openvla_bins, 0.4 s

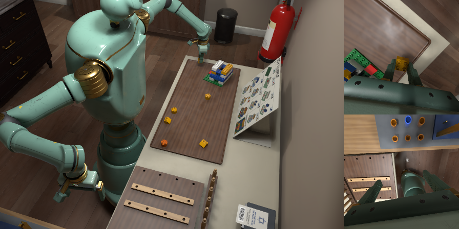R -294 271 934, -2 70 71, -99 -9 6, 110. L 185 -359 1797, -2 69 72, -7 -72 69, 31. Base. Camera 1091, 2 -70 -72

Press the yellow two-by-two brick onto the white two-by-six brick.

128 128 128 128 128 128 255 148 115 83 127 156 157 0 128 128 128
